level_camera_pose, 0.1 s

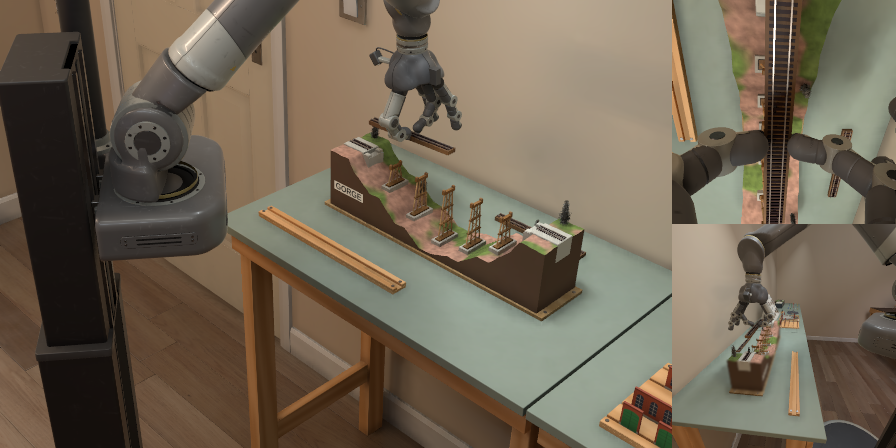R 157 836 1703, 6 100 0, 72 -5 70, 14, tips 0 -25 158, 30 95 176, 0 13 160, -30 94 176. Base. Camera 1048, 0 52 85, 100 -1 0
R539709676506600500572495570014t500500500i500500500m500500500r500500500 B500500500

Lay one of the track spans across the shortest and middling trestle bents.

R539715674505600500572496569000t500505498m500493496
